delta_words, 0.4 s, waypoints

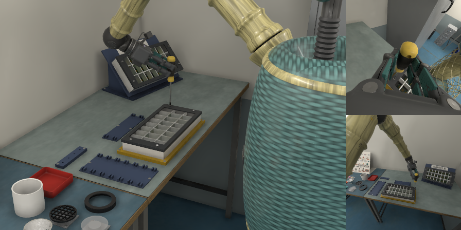R -11 576 1678, 85 52 8, 10 -2 -99, 32. Base. Camera 790, 1 42 91, 100 -2 0

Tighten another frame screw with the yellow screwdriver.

R right 1 down 4 away 4 cw 18 close 31 B500500500
